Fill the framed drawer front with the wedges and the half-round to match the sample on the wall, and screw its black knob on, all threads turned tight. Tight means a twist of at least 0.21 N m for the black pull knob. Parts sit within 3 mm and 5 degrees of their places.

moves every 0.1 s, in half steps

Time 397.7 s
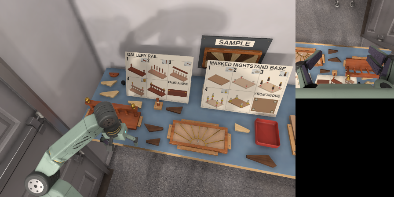C554 R449692336500600500401500516120e380675297

R500500500500500500460
R506510505500500500460
R515524514500500500460
R526538523500494500500
R534546530500482500500
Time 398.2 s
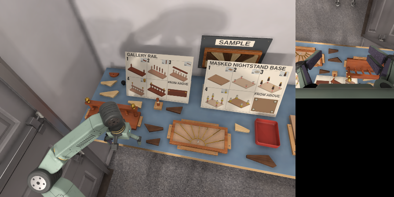C554 R453698339500600500401500513120e381676299

R537554535500464500500e517510527
R543562540502448499500e519522540
R547570545502432499460e523532550
R549570544502422499460e526534550
R549572544502416499460e529528543
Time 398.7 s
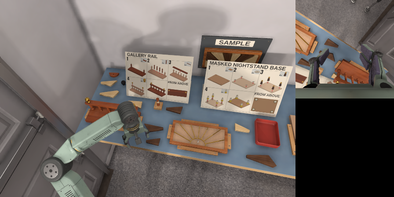C554 R464715350500600499409500459083e387681310

R549570544502414499500e530528542
R547572542502416499500e532528541
R547574542502420499500e533526540
R545574542502428499500e530538542
R540568535502442499500e528538536
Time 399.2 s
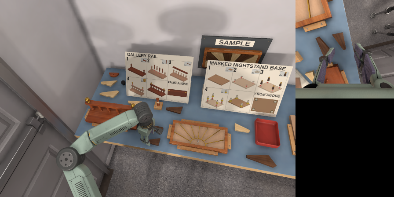C554 R476733361500600499456499410057e396688321

R529558526502462499500
R519546516502480499500
R510528510502492499500
R502512503
hold
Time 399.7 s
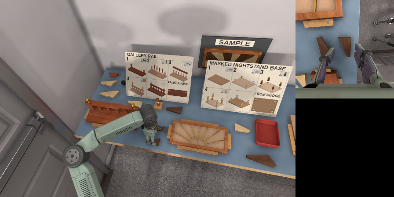C554 R480742364500600500469500405057e399693325

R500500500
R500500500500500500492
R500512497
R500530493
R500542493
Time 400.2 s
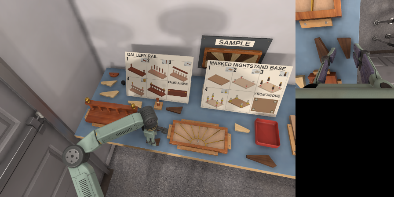C554 R480746363500600500469500405049e399694325

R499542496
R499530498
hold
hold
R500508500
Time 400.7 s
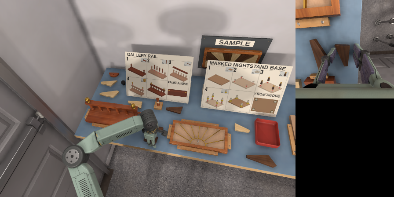C554 R480750363500600501469501405049e397696325

hold
R497500500
R496488501
R489488508498504501500
R480498514498508501500
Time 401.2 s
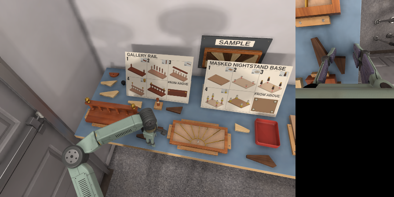C554 R478748364500600500467500405049e397696325

R481514511498508501500
R490522507
R498516501
R500508500
hold
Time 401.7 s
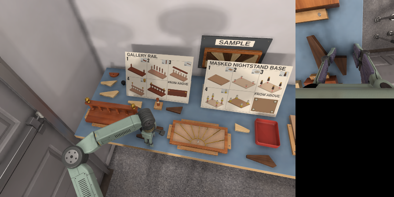C554 R476752365500600500465500406049e396698325

hold
R500498500
R500484500
R497470502
R487462509
R474464516
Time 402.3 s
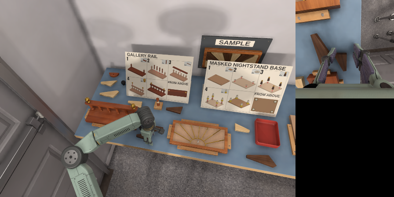C554 R475747366500600500465500406049e396696324

R463476524
R457494529
R460516526
R468532520
R484534512502500499500
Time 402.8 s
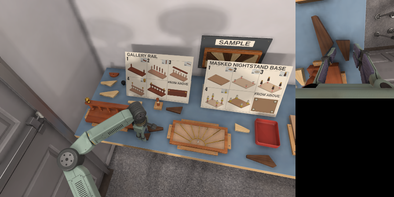C554 R466747372500600499465499406049e391698322

R493530505502500499500
R499518498
hold
hold
hold
R501500502500500500460
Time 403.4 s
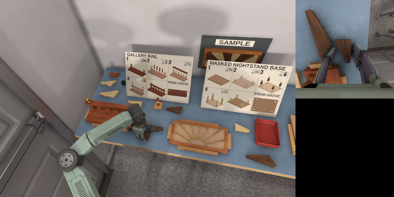C554 R465751372500600500465500406049e390700322

R501500502500500500460
R500500500500500500460
R500500500500500500460
R500500500500500500465
hold
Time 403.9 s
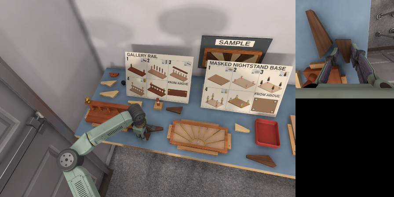C554 R465751372500600500465500406034e390700322

hold
hold
hold
hold
R500494500e500494500
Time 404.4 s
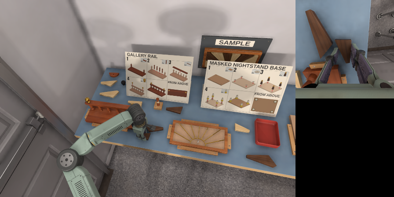C554 R465751372500600500465500406033e390700322

R500482500e500482500
R500464500e500466500
R500452500e500456500
R500452500e500454500
R500460500e500458500
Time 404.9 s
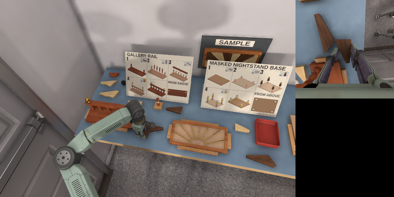C554 R465742372500600500465500406033e390691322

R500476500e500472500
hold
hold
hold
hold
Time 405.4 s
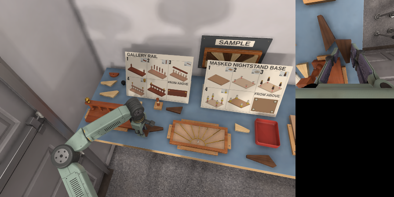C554 R465739372500600500465500406033e390688322

R514482500
R533468501500498500500
R558466503500484500500
R578476503500466500500
R601484504499444498500
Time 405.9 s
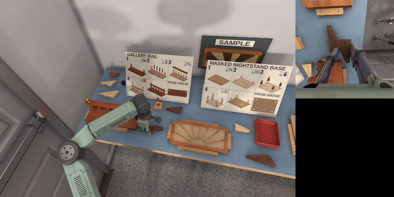C554 R476733373500600500476500403033e399684326

R617488505500426497500
R622494506503412498500e596496532
R620498506503408498500e597506529
R618500507502404496500
R615502506503404498500
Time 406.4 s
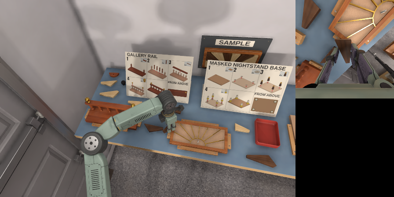C554 R506731374501600501549500413033e425682333

R617504505505406497500
R622508506505408497500
R613518507504420499500
R602530506504436499500
R570538504504460499500
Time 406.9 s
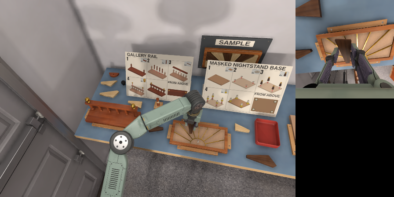C554 R535735375500600504595501468033e455683332

R540538504503480498500
R514526502
R503510500500498500500
R500500500
R500500500500500500500
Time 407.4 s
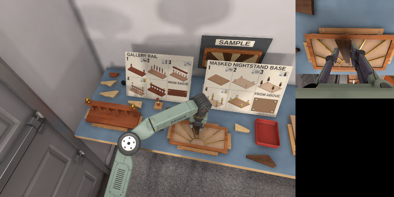C554 R540740376500600505597501477033e460686332

hold
hold
R500500500
R500504500
R499510498
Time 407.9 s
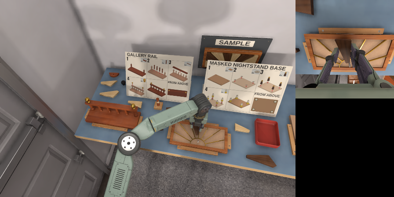C554 R540741376500600506597501477033e459686332

R499512496
R499512496
R499512498
R500512500
R500512500
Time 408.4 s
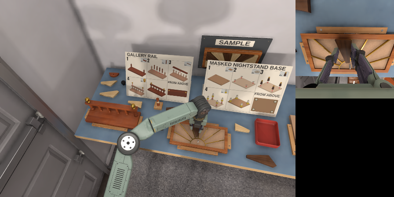C554 R540744375500600505597501477033e458687333

R500510500
R499510498
R500506497
R500504497497498500500
R500502497
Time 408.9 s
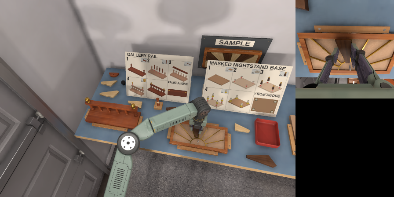C554 R540746375500600504597501478033e458688333

R500504497494500499500
R499504498494500499500
R498506501493500500500
hold
hold
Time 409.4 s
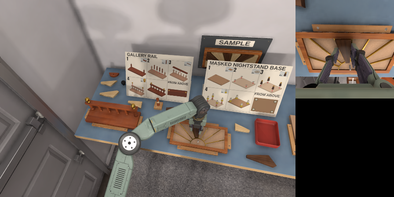C554 R540747374500600500597500478033e459690333

hold
R500500500
hold
R500500500500500500514
hold
hold
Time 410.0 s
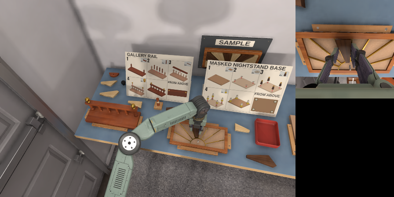C554 R540747374500600500597500478037e459689333

hold
hold
hold
R498492501
R491472501
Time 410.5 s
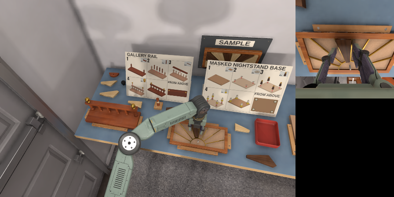C554 R540746375500600500597500478048e459689333

R473456504500506500500
R447452508500520500500
R419458511500538500500
R399470513500558500500
R381480516498574501500
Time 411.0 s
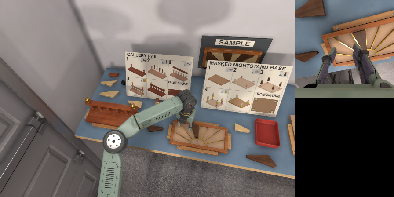C554 R522736377501600501586500449048e445683334

R375492518498584501500
R371500519498590501500
R372504517498590501500
R377510517498580501500
R388520516498566501500
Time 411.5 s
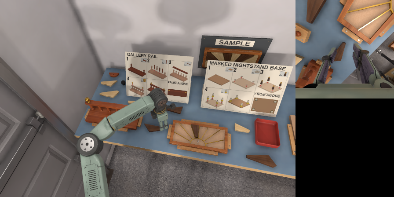C554 R490736381501600500529500404047e417685333

R409530514498548501500
R441534510501528502500
R471528504501512502500
R490516500
hold
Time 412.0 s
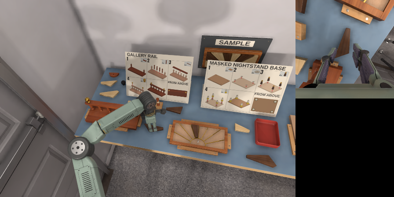C554 R479742383500600500511500401048e405689331

hold
hold
R501518504500500500508
R501536509
R501544509
R501536504500502500500
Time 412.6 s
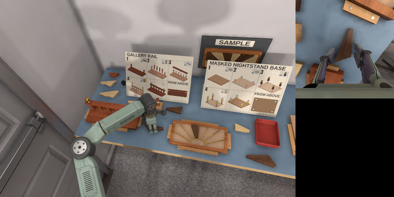C554 R479749384500600500511500401056e406692332

R500522500
hold
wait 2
R500500500499500498460
R500500500499500498460
R500500500500500500460
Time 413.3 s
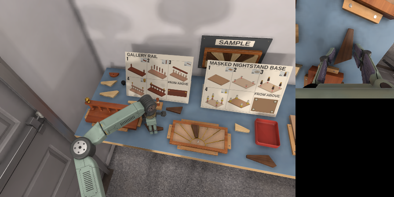C554 R479751384501600500510500400052e405694332

R500500500500500500460
R500500500500500500460
R500500500500500500490
R500500500500500500490
R500500500500500500490
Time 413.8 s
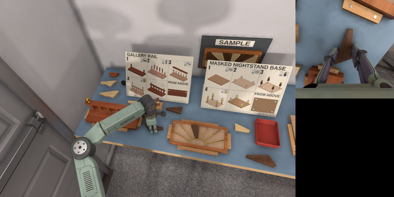C554 R479751384500600500510500400040e405694332

hold
hold
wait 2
R502478496
R506452491500502500500
R516428471500516500500
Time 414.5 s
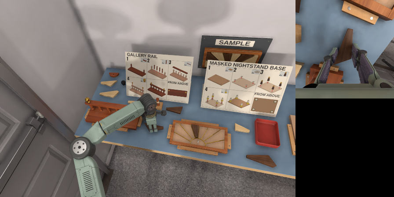C554 R479746384500600500509500400040e405691331

R530424449500532500500
R546432420501550502500
R558450399498564501500
R563470389498574501500
R568482382497580500500
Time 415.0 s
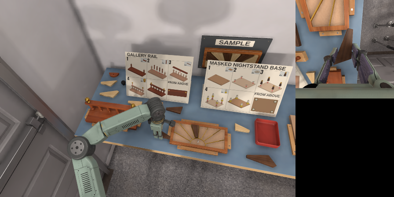C554 R491732363500600501464501407040e408684330

R570492381498580501500
R568496382498576501500
R567496388499564498500
R558496399499550498500
R544496424497532500500
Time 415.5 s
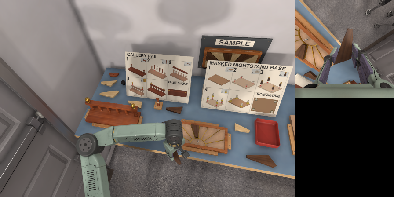C554 R508730334500600501417501444040e419684333

R532498445497516500500
R517500473
R506500491
R500500500500500500500
R500500500
hold
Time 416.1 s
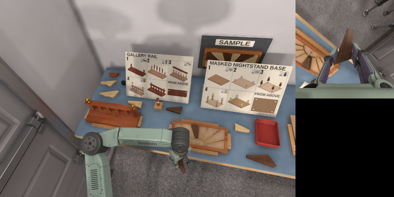C554 R512730327500600500413500450040e423684333

B506500500
B516501500
B529502499
B540502499
B550503498
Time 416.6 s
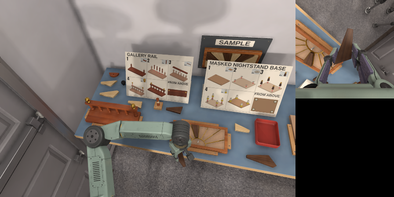C554 R513729337500600500413500450040e424683344

B557503498
B564504498
B567504499
B569504499
B569504498
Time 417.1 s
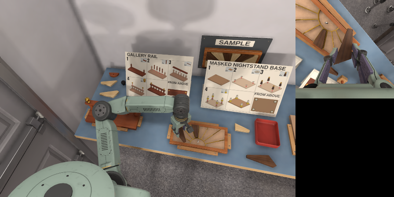C554 R517730369500600500413500450040e429684376

B567504498
B561503498
B554503499
B546503499
B537502499
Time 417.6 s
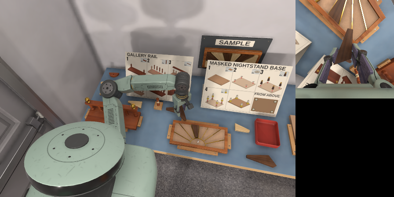C554 R522730399500600500413500451040e433683407

B525501499
B513501499
hold
hold
hold
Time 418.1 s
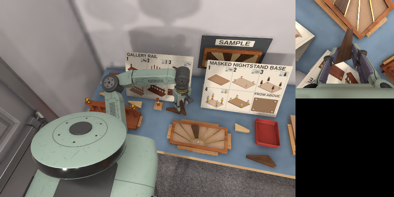C554 R522730405500600500413500451040e434684413

hold
hold
hold
R503500498
R515502487
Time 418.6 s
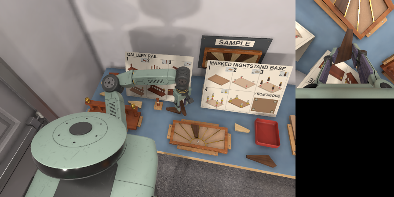C554 R523730405500600500413500451040e434683413

R529502472500502500500
R540504459500512500500
R548504453500526500500
R556506448502544499500
R561506441503560500500
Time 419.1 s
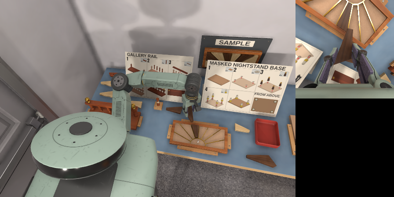C554 R535731394500600501404500472040e446683414

R567508435504574499500
R570508433503582498500
R570514433503584498500
R567520435502580499500
R560528443500568497500
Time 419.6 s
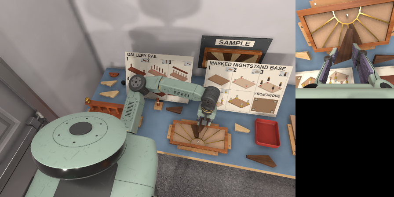C554 R552735377502600503409500542040e468688413

R550532452500552497500
R536536467500532497500
R519532482502514499500
R507522493
hold
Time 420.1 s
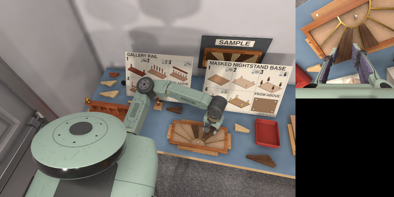C554 R559742371503600503419501559040e478692411

R500500500499500498500
hold
hold
R502500499
R505500497
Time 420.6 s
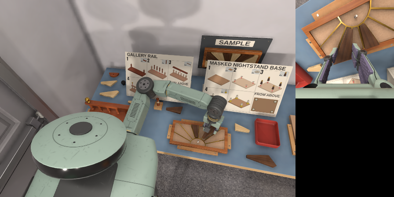C554 R559742371504600503420502559040e477693411

R505504497
R503508500
R500512500
R500512500
R500510500
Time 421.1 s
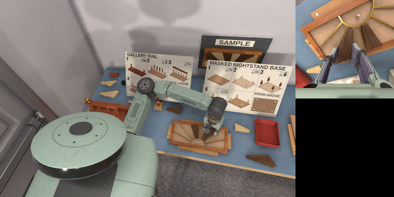C554 R560744370504600503419501559040e478694411

R499510498
R498506497
R496504498500500503500
R499504498498500504500
R500506500496500505500
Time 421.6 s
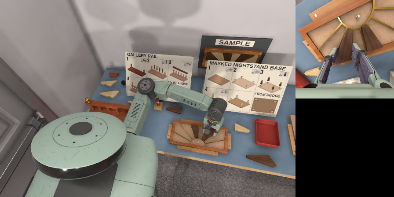C554 R559746370502600502419501559040e478694411

R500506500495500503500
R500504500495500503500
R500502500
hold
hold
R500500500500500500515
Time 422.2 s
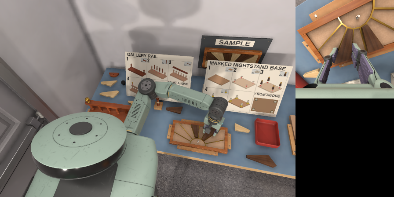C554 R559747370500600499419500559040e479696411

hold
hold
hold
hold
hold
R498498501
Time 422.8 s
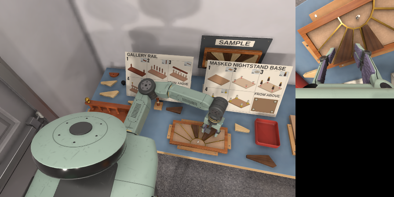C554 R559747370500600499419500559055e479696411

R495482506
R488464511500498500500
R479456522500488500500
R466460534500474500500
R452468549500454500500
